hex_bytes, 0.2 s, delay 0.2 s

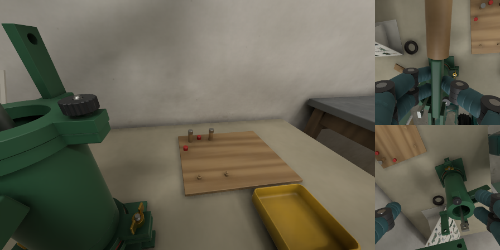R 45 -95 136, -32 95 6, -18 0 -98, 89, tips 0 -54 146, 12 53 146, -12 53 147. L -82 -111 256, -22 97 -2, 97 22 -5, 5, tips 0 11 145, 12 -11 146, -12 -11 146. Base. Head 0 30. Camera 308, 0 50 87, 100 0 0

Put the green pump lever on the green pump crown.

80080080080080080049E800800800800800800800800800800800800800800800FFF8008008008008008008008008007F286288C800800
